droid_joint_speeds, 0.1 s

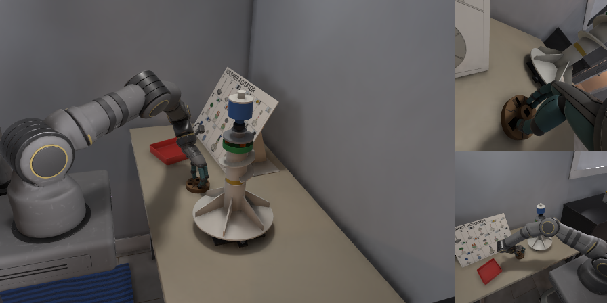R joints -27 73 38 65 -66 87 151, 441 280 28, 0 0 -100, 26 -97 0, 35, tips 13 17 104, 18 63 105, 3 65 105. Torso joints 499. Base. Camera 193 -678 657, 30 83 -47, 95 -31 5

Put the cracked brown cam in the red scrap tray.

[-0.01, 0.01, -0.01, -0.01, 0.00, 0.00, 0.00, 0.65, 0.000, 0.013, 0.007, 0.000, -0.018, 0.007, 0.000, 0.000, 0.000, 0.000, 0.000, 0.000, 0.00]
